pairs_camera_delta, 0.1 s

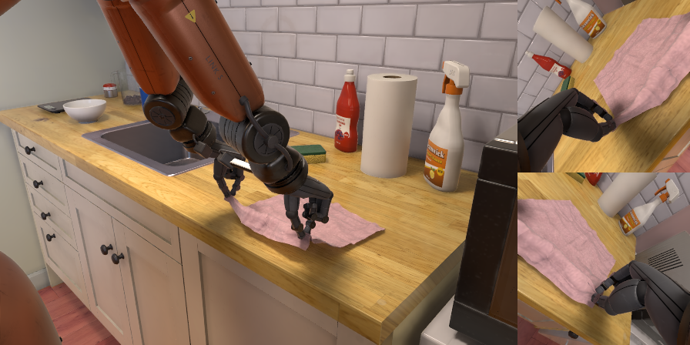R 73 93 652, 1 93 37, 79 -24 56, 0, tips 13 33 103, 14 46 104, 6 38 53, -8 36 47. L -56 37 802, 1 93 36, -79 23 -57, 0, tips 13 -34 103, 14 -46 104, 5 -38 53, -9 -36 47. Camera 385, -2 -93 -37

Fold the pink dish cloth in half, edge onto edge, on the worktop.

R: position x=+1 y=-4 z=-1 rotation rx=+0.2 ry=-0.2 rz=-0.3 grip=+1 thumb thumb_x=+0 thumb_y=+5 thumb_z=-2 index index_x=+1 index_y=-5 index_z=-2 middle middle_x=+0 middle_y=+0 middle_z=+0 ring ring_x=+0 ring_y=-1 ring_z=+0 | L: position x=+0 y=-4 z=-2 rotation rx=+0.2 ry=-0.2 rz=-0.3 thumb thumb_x=+0 thumb_y=-5 thumb_z=-2 index index_x=+0 index_y=+5 index_z=-2 middle middle_x=+0 middle_y=+0 middle_z=+0 ring ring_x=+0 ring_y=+0 ring_z=+0
